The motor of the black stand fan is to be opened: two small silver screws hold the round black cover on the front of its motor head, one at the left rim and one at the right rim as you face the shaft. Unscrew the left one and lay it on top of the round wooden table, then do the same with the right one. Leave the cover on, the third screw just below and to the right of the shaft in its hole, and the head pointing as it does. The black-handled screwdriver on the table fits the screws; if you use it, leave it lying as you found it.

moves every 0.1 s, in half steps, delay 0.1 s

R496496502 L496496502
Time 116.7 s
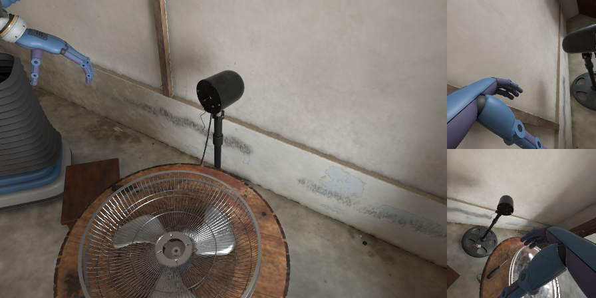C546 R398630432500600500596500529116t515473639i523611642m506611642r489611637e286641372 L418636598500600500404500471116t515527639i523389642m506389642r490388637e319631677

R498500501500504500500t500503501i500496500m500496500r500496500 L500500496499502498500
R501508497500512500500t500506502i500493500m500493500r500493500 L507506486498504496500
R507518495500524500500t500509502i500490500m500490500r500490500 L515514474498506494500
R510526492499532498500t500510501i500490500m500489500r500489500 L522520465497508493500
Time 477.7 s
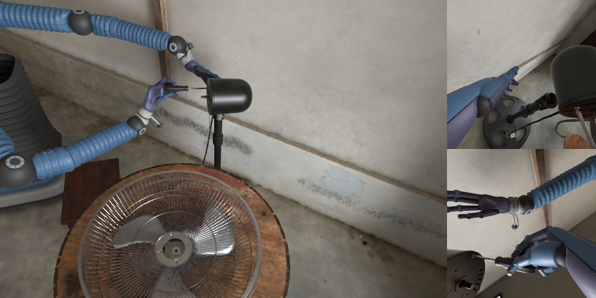C546 R462698515585448490480451585016t515525644i524553642m507560643r491535558e342704410 L490715538515549414420455460005t562380584i526363632m495357638r479368635e343674611

R500496496458498493500
R501498493460498493500
R501498493460498493500
R501494493458498493500
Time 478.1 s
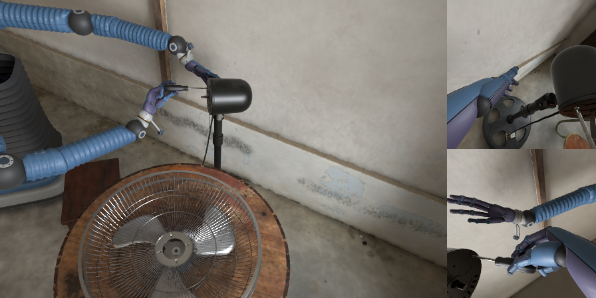C546 R462698515582443507477479595016t515525644i524553642m507560643r491535558e340697405 L490715538515549414420455460005t562380584i526363632m495357638r479368635e343674611

R502494495458498493500
R500494494460498493500
R501496497460500493500
R501492497458500493500
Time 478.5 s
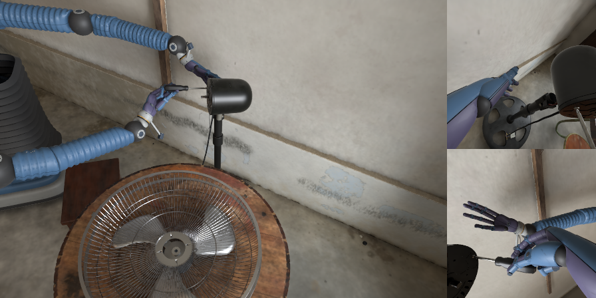C546 R462698515579444525475508597016t515525644i524553642m507560643r491535558e337690400 L489715538515549414420455460005t562380584i526363632m495357638r479368635e343674611

R500492496458498493500
R500492494458498493500
R500494496460498493500
R501492497460498493500
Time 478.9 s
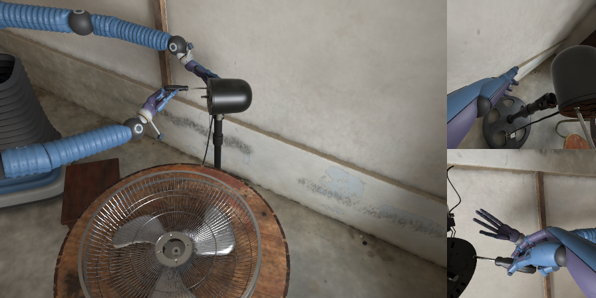C546 R462698515576450541476537590016t515525644i524553642m507560643r491535558e335681397 L490715538515549414420455460005t562380584i526363632m495357638r479368635e343674611

R500490496463498494500
R499488498475500497500
hold
hold
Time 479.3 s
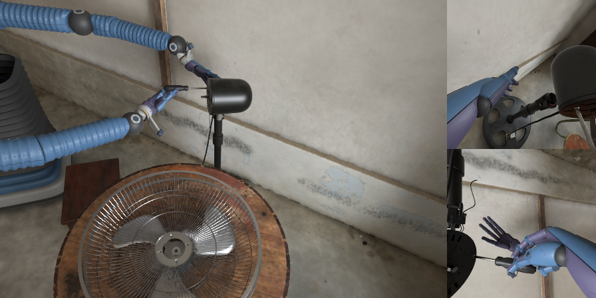C546 R462698514574458553477559578016t515525644i524553642m507560643r491535558e334672396 L490714538515549414420455460005t562380584i526363632m495357638r479368635e343674611

R501496502
hold
hold
R496494502493500499500
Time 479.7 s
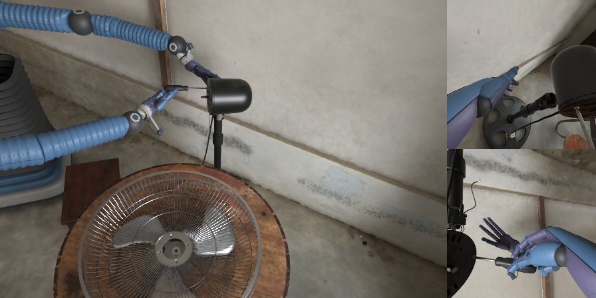C546 R462698514574459554477559577016t515525644i524553642m507560643r491535558e334671396 L489715538515549414420455460005t562380584i526363632m495357638r479368635e343674611

R497494499485498495500
R495492498481498495500e508462508
R493492499481500497500e508460508
R493490499t503525498e508472508
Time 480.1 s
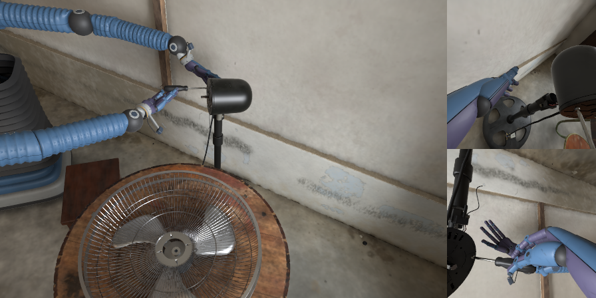C546 R462698514572463558478568570016t515525644i524553642m507560643r491535558e334667396 L490714538515549414420455460005t562380584i526363632m495357638r479368635e343674611

R493498499496500500500e507492506
Re507498506
R496494502
hold
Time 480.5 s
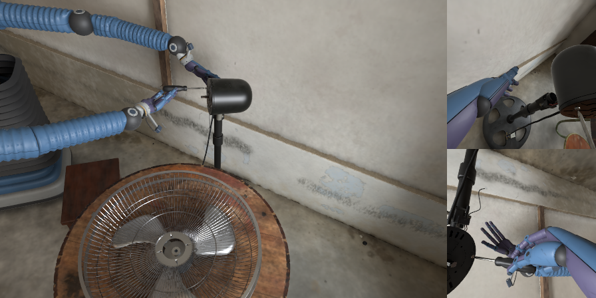C546 R461698514572465559478570568016t516525644i524553643m507560643r491535558e334662396 L490715538515549414420455460005t562380584i526363632m495357638r479368635e343674611

hold
hold
R494496500
R491494499503500501500e503502503
R491496499514500503500e506518504
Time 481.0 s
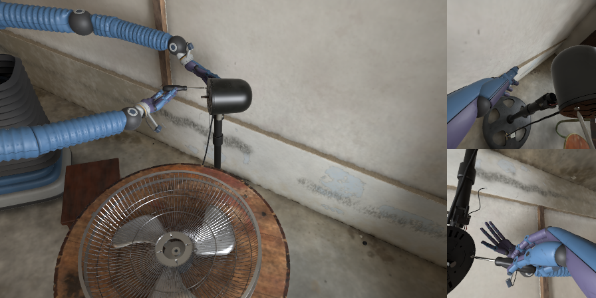C546 R461698514572465559478570568016t516525644i524553643m507560643r491535558e334662396 L490715538515549414420455460005t562380584i526363632m495357638r479368635e343674611

R493496503528500506500e509540505
R494502502542500508500e512558508
R493498505553502508500
R492496508560504510500
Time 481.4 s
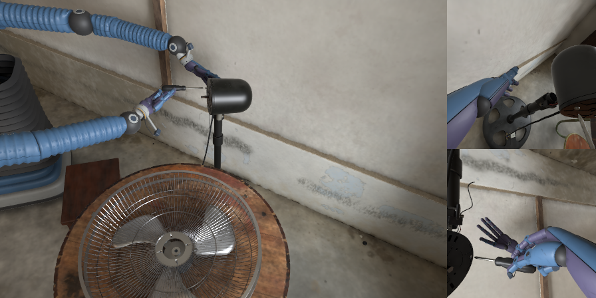C546 R460698514574457552475555580016t516525644i524553643m507560643r491535558e334668395 L489715538515549414420455460005t562380584i526363632m495357638r479368635e343674611

R489490511564506515500
R491482515566510518500e517554521
R491476515567512522500e521548526
R491468521565516525500e522542528
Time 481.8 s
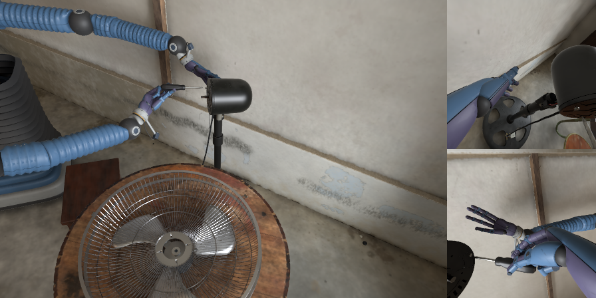C546 R459696514581448526476512596016t516525644i524553643m507560643r491535558e336681397 L490715538515549414420455460005t562380584i526363632m495357638r479368635e343674611

R494462522558518530500e522534528
R499452524544522534500e518528523
R504444526529524538500e517518521
R509438527519522542500
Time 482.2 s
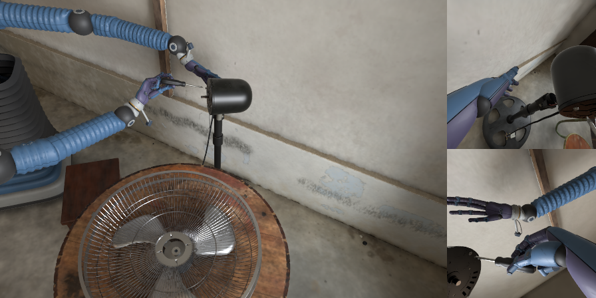C546 R459690516592462495492468594016t516525644i524553643m507560643r491535558e339687401 L490714538515549414420455460005t562380584i526363632m495357638r479368635e343674611

R514434524516520543500
R519436525514520544500
R524438522515522546500t501525498m498483491
R531436522515524548500e549442551
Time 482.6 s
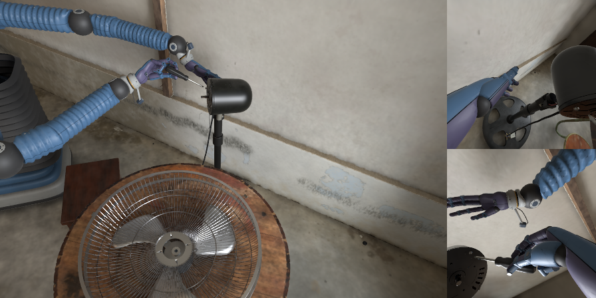C546 R463680520597494476519458589016t516525644i524553643m507560643r491535558e344683406 L490715538515549414420455460005t562380584i526363632m495357638r479368635e343674610

R540432518517526551500e553432560
R550434512520528554500e556430572
R560438508522530558500
R567446505519528557500
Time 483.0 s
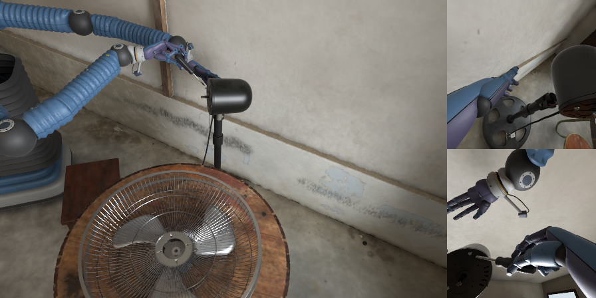C546 R472670522586532460550460577016t516525644i524553643m506559642r491535558e355669418 L489715538515549414420455460005t562380584i526363632m495357638r479368635e343674611

R566454503517524551500
R556470501514520540500
R545480499511516528500t500525498
R528490499506508515500
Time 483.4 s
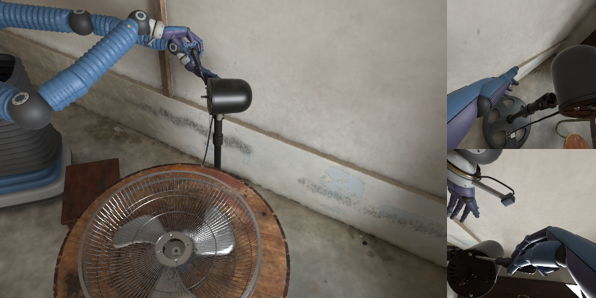C546 R484664522560565453575475561016t516525644i524553643m506559642r491535558e364658435 L490715538515549414420455460005t562380584i526363632m495357638r479368635e343674611

R509492501 L492492501
hold
hold
hold
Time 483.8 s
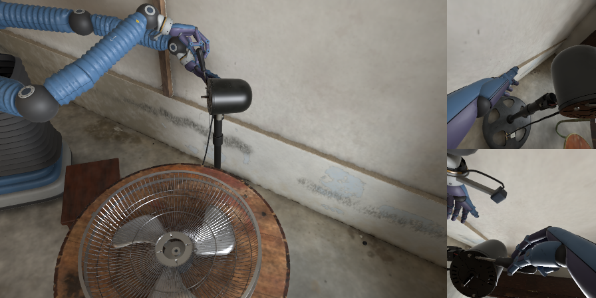C546 R488663522553570453579479558016t515525644i524553643m506560642r491535558e366656440 L490715538515549414420455460005t562380584i526363632m495357638r479368635e343674611

hold
hold
R498494501 L492494501
hold
hold
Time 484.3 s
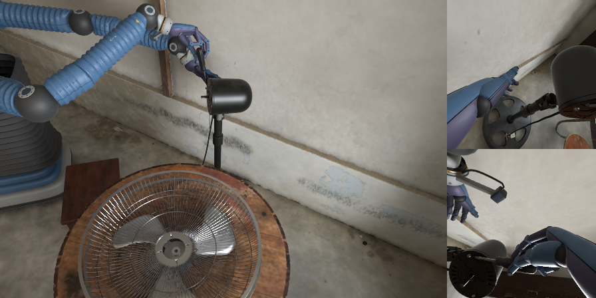C546 R488663522553570453579479558016t515525644i524553642m506560642r491535558e366657440 L490715538515549414420455460005t562380584i526363632m495357638r479368635e343674611

R496496502
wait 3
R497498503
R496502506e502502506
R494504507
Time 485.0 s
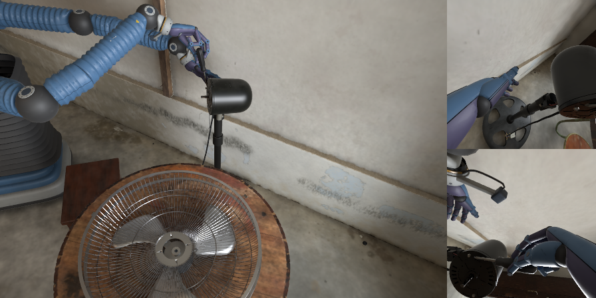C546 R488664522554570453579479558016t515525644i524553642m506560642r491535558e366657439 L490715538515549414420455460005t562380584i526363632m495357638r479368635e343674611

R494502507
R495502504t500525498
hold
hold
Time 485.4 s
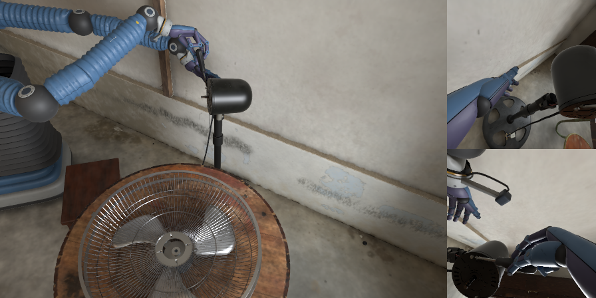C546 R487665523554570453579479558016t515525644i524553642m506560642r491535558e366656440 L490715538515549414420455460005t562380584i526363632m495357638r479368635e343674610

R496494502
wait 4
R497494503
hold
hold
